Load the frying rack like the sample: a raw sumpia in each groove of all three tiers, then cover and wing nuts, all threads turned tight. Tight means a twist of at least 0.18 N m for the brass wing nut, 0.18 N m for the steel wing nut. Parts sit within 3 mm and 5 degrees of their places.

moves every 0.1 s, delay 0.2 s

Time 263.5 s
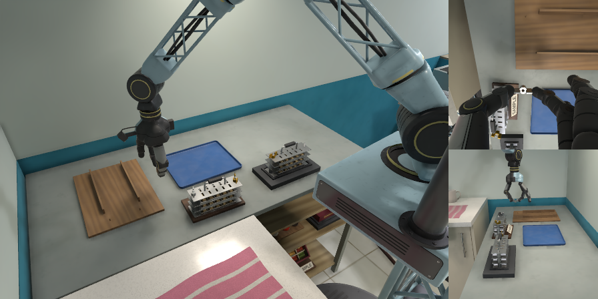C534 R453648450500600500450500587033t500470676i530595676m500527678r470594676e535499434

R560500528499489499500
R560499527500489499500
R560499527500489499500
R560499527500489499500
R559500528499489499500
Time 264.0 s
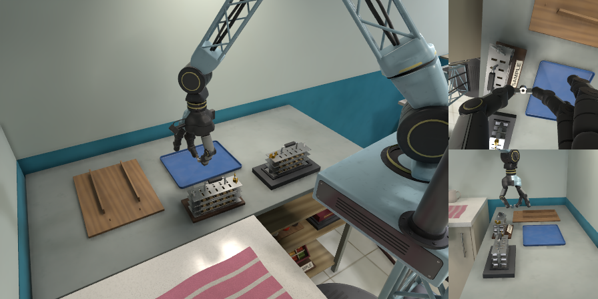C534 R485648464500600500433499574033t500470676i530595676m500527678r470594676e553488443

R559499527499489499500e536488520
R560499527500489499500e537489519
R560499527500489500500e536490516
R559500526500489500500e535491515
R557500526500489499500e535493514
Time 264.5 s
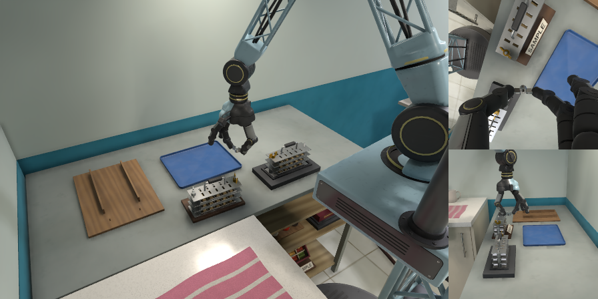C534 R518648479499600500419499558033t500470676i530595676m500527678r470594676e572481453

R558500526499489499500e531494509
R558500526499489499500e523492501
R558499526500489499500e517493498
R557499526500489499500e514494497
R555500525500490500500e515496501
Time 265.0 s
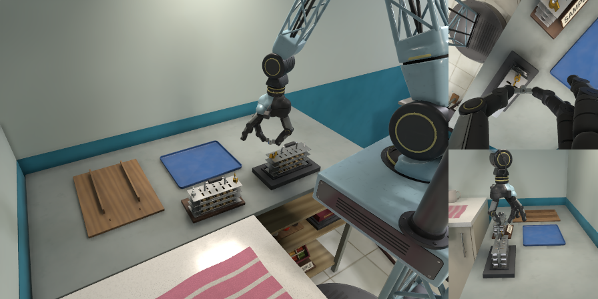C534 R549648493500600500408500540033t500470676i530595676m500527678r470594676e588477457

R549501522500491500500
R542501519500492499500
R535503516500493499500
R527505512501495499500
R519508508501497499500
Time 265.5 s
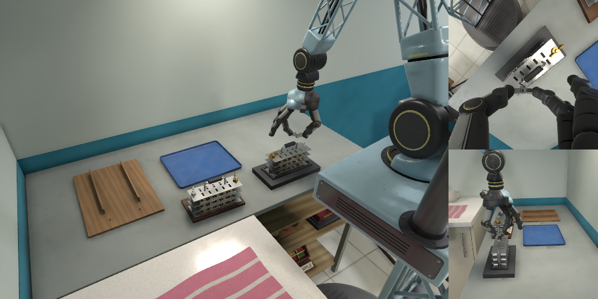C534 R574649505499600499403500525033t500470676i530595676m500527678r470594676e599476461

R512509505500498499500
R506508503500499500500
R502506502
hold
hold
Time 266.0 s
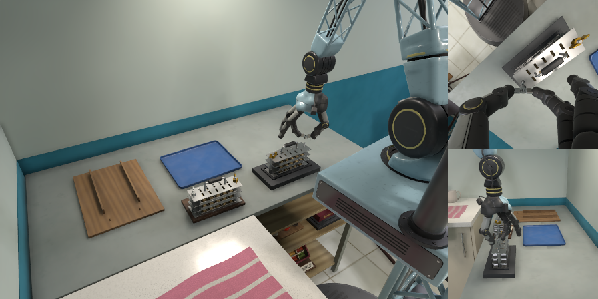C534 R580653508500600500402500521033t500470676i530595676m500527678r470594676e601479465

hold
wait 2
R500501499
R501503499
R501504500
R500504500
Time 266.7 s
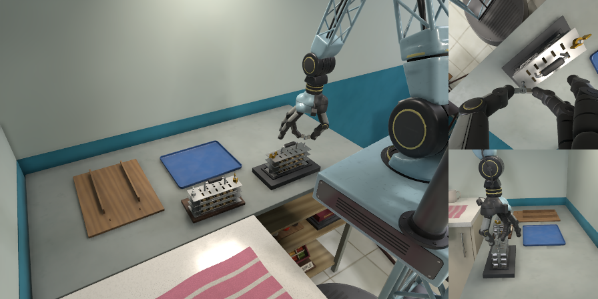C534 R580654507500600500402500521033t500470676i530595676m500527678r470594676e601479466

R500504499
R501505499500499499500
R501504500
R500503501500500500500
R500503501
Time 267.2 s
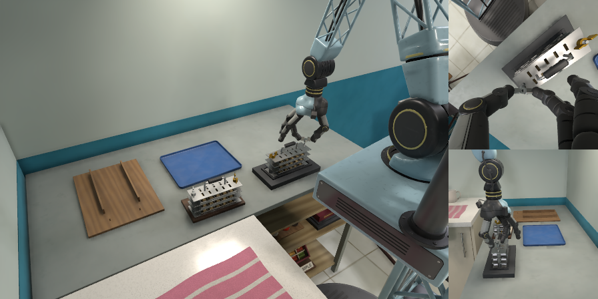C534 R580656507501600500402501520033t500470676i530595676m500527678r470594676e599480468

R500503501
R500503501
R500502501
R501502501
R500503500
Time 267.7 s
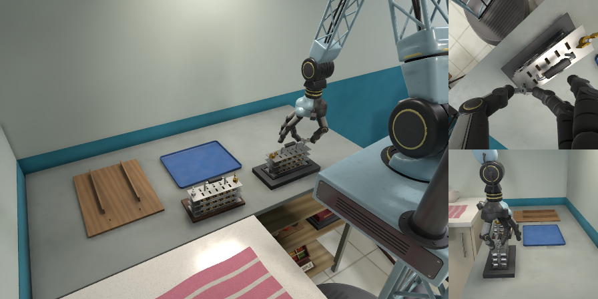C534 R580658508500600500402500521033t500470676i530595676m500527678r470594676e599482470

R500504500
R500499500
hold
hold
hold
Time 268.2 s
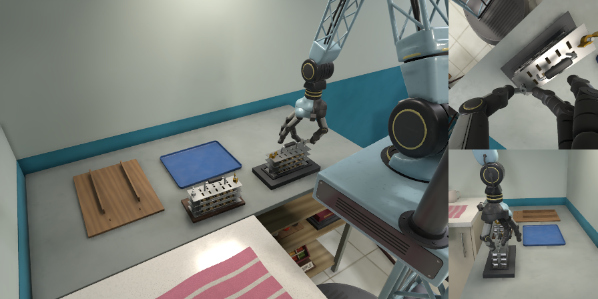C534 R580658508500600500402500521033t500470676i530595676m500527678r470594676e599482470

hold
hold
R500500500500515500500
R500500500500531500500
R500500500501537500500
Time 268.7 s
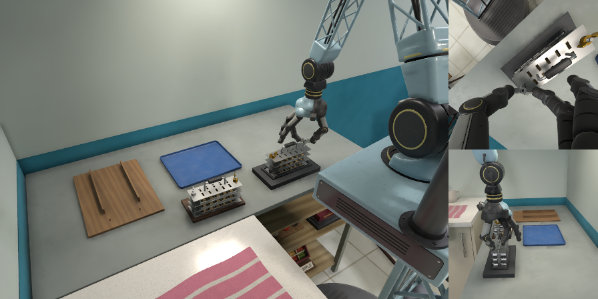C534 R580658508500600500404500529033t500470676i530595676m500527678r470594676e598482470

R500499500501535500500
R500499500500522500500
hold
hold
hold
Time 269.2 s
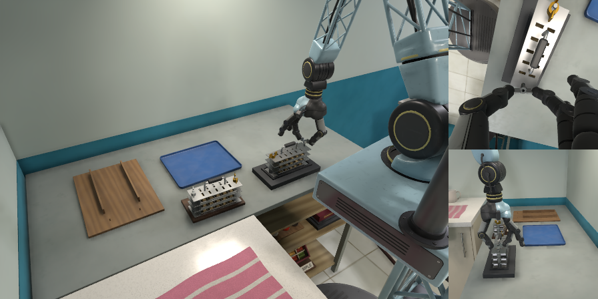C534 R580658508500600500428500570033t500470676i530595676m500527678r470594676e593482468

R500500500
R500499500
R500496500500498500500
R500494500500495500500
R500495500500489500500
R500497500500483500500
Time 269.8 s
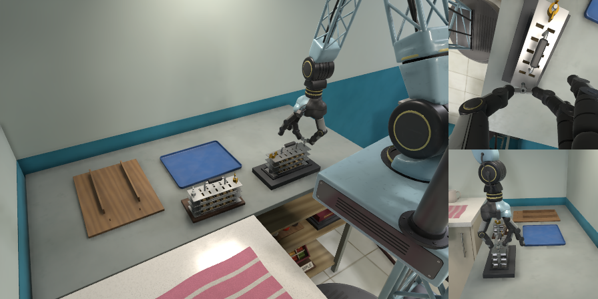C534 R580657508500600500425500567033t500470676i530595676m500527678r470594676e594481467

R500497500500479500500
R500497500500478500500
R500497500499480500500
R500498500499483500500
R500498500500487500500
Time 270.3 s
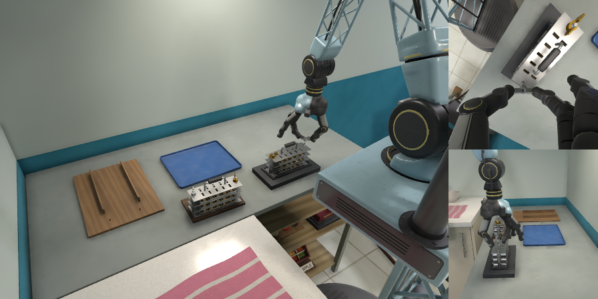C534 R580655508500600500407500536033t500470676i530595676m500527678r470594676e598480467

R500498500500491500500
R500499500500495500500
R500500500500497500500
hold
hold
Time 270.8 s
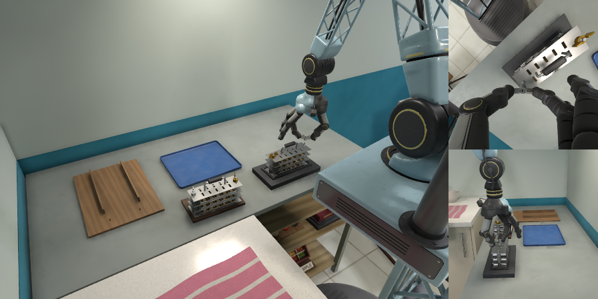C534 R580654508500600500402500521033t500470676i530595676m500527678r470594676e600480467

hold
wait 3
R501502499
R501504498
R500505498
R500504499
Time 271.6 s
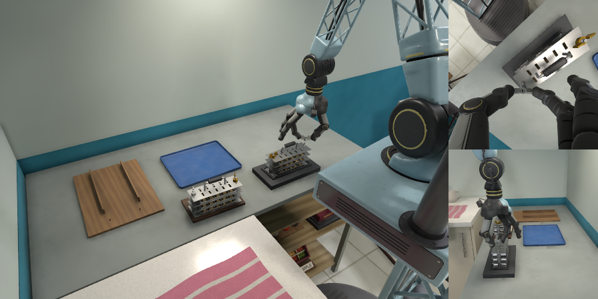C534 R580655508500600500402500521033t500470676i530595676m500527678r470594676e600480467

R500503500
R500502501
R500502501
R500503501
R500503501
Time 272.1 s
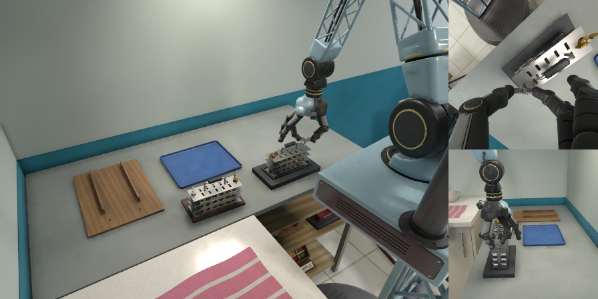C534 R580657508500600500402500521033t500470676i530595676m500527678r470594676e599481469

R500503501
R500503500
R500504500
R500504500
R500504500
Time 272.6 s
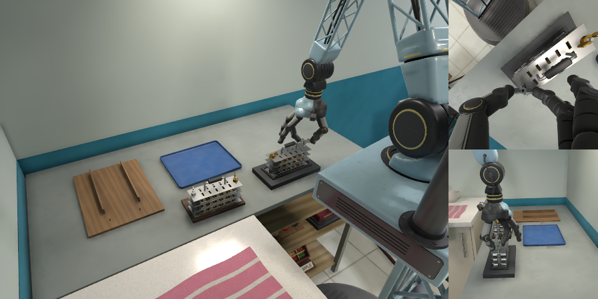C534 R580659508500600500402500521033t500470676i530595676m500527678r470594676e599482471

R500503499
R500502499
R500502500
R500502500
R500502500
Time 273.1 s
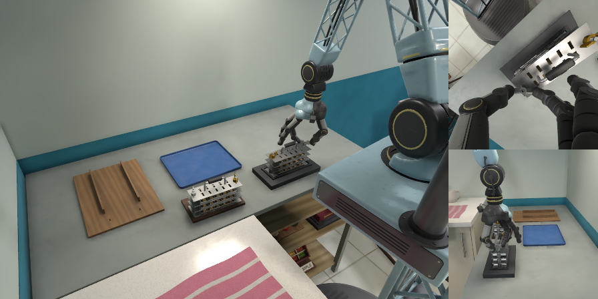C534 R580661508500600500402500521033t500470676i530595676m500527678r470594676e598483472

hold
R500502500
hold
R501502500
R500500500
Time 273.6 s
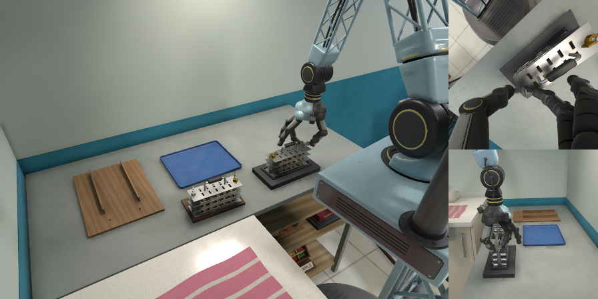C534 R580662508500600500402500521033t500470676i530595676m500527678r470594676e597484473

hold
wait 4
R501500500500516500500
R501500500500531500500
R500500500501537500500
R500500500501535500500
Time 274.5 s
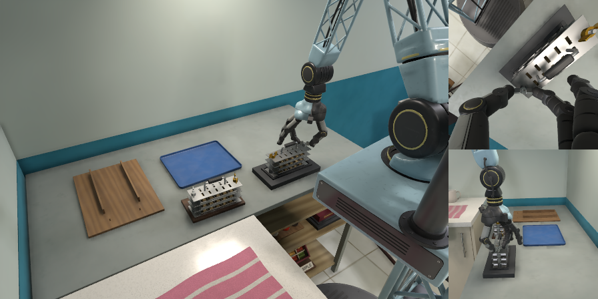C534 R580661508500600500409500542033t500471676i530595676m500527678r470594676e596484472

R500500500500522500500
hold
hold
hold
Rt500504499m500494499
